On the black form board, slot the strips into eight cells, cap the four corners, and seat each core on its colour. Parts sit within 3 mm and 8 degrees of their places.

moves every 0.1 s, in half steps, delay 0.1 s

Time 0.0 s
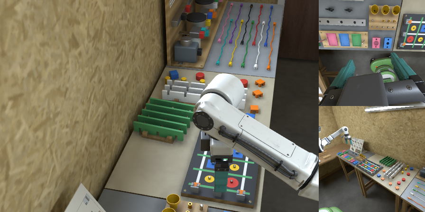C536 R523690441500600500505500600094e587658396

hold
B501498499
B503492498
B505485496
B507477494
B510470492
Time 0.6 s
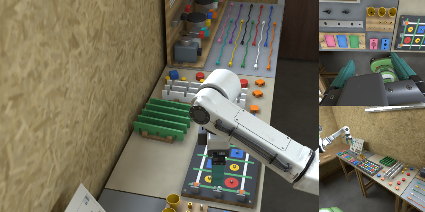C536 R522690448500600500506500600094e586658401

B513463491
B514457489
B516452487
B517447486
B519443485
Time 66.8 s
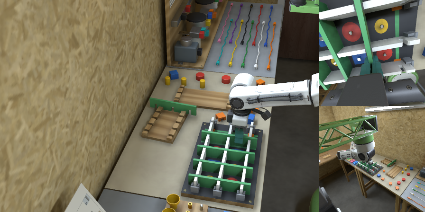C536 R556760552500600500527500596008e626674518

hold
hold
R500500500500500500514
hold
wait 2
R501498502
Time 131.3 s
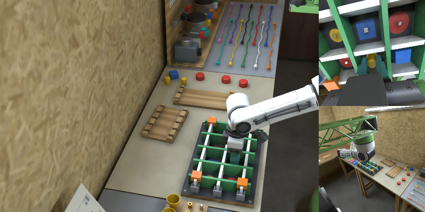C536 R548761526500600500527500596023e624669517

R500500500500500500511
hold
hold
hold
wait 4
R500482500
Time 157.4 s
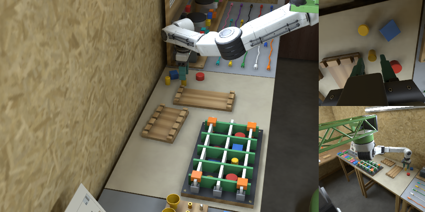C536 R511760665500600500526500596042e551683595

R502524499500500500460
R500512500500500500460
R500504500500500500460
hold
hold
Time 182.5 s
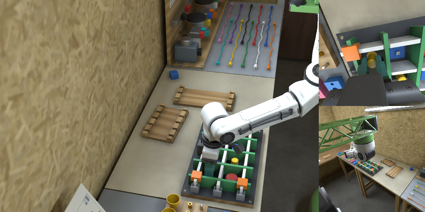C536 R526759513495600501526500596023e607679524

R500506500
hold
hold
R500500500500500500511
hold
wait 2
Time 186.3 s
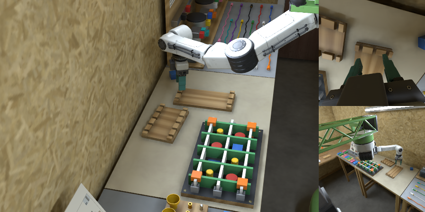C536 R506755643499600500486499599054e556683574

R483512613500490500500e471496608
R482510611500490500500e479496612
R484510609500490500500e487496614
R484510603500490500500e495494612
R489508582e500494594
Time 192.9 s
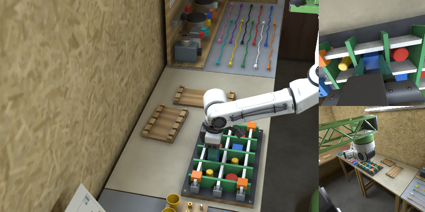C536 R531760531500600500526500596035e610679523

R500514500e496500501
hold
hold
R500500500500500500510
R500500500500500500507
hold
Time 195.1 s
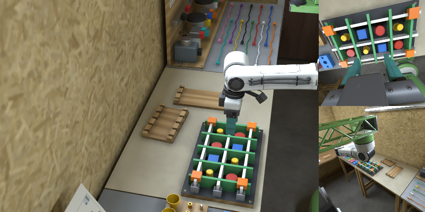C536 R546728535499600500526500597065e626662516

hold
R502500501
hold
hold
hold
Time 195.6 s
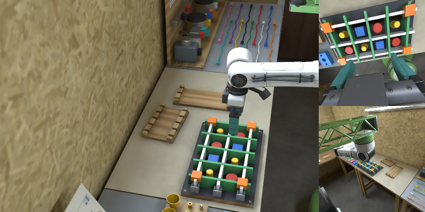C536 R548726535500600500526500597094e628660515

hold
hold
hold
hold
hold
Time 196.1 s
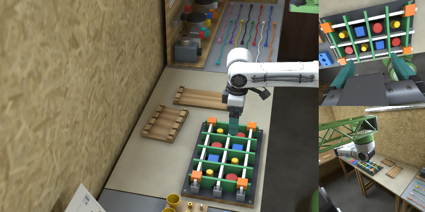C536 R548726535500600500526500597094e628660515

hold
hold
hold
hold
hold
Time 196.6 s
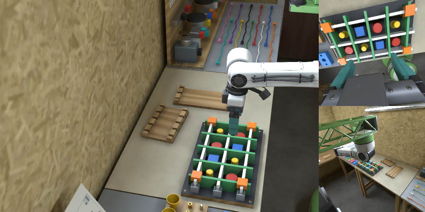C536 R548726535500600500526500597094e628660515

done
